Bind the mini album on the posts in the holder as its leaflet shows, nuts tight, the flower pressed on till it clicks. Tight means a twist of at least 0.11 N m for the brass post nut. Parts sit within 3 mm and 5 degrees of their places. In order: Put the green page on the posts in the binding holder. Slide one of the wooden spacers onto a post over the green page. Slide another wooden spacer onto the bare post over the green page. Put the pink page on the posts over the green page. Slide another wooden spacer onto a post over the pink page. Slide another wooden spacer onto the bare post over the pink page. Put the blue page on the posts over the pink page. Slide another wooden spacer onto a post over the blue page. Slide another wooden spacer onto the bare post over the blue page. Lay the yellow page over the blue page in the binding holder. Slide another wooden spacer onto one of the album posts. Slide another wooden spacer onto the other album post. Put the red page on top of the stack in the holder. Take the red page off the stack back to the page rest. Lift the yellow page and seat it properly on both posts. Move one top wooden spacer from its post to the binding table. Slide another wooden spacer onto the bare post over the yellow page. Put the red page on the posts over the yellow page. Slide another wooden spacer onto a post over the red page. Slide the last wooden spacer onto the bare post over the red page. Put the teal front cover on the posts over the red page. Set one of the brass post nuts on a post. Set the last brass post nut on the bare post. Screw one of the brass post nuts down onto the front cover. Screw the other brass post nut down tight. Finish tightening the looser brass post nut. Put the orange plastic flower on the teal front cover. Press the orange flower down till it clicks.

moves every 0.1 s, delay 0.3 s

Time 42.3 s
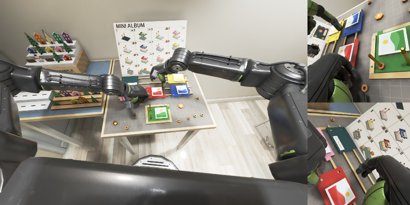C557 R503615356500600500439500580075t515502625i524591626m507591625r490541566l479539559e587560303 L481634333500600500419500441013t518473606i517433608m506456574r490460566l478461559e393555298 E505557

hold
L500507499
L499514500501500500500
L500515500
L501512499
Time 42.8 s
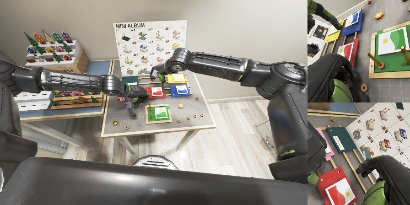C557 R503615356500600500439500580075t515502625i524591626m507591625r490541566l479539559e587560303 L481634333500600500419500441013t518473606i517433608m506456574r490460566l478461559e393556299 E505557

L501507499
hold
L500500499
Lt500495500i501504500
